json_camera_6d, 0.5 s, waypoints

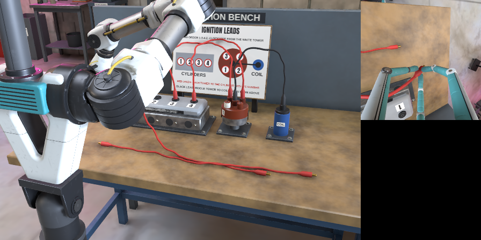R -323 -75 1435, -29 76 58, -51 -63 59, 12, tips 0 -14 198, 7 4 196, -13 7 198. Base. Camera 699, -4 -90 -43
{"arm": {"position": [-0.323, -0.075, 1.435], "rotation": [-0.814, 0.124, -0.567, -0.505, -0.632, 0.587], "gripper": 0.012, "thumb": [0.000, -0.014, 0.198], "index": [0.007, 0.004, 0.196], "middle": [-0.013, 0.007, 0.198]}, "base": [0.000, 0.000, 0.000]}

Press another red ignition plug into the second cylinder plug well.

{"arm": {"position": [-0.244, -0.111, 1.469], "rotation": [-0.701, 0.465, -0.541, -0.711, -0.403, 0.576], "gripper": 0.000, "thumb": [0.000, -0.006, 0.195], "index": [0.007, 0.003, 0.196], "middle": [-0.003, -0.004, 0.193]}, "base": [0.000, 0.000, 0.000]}
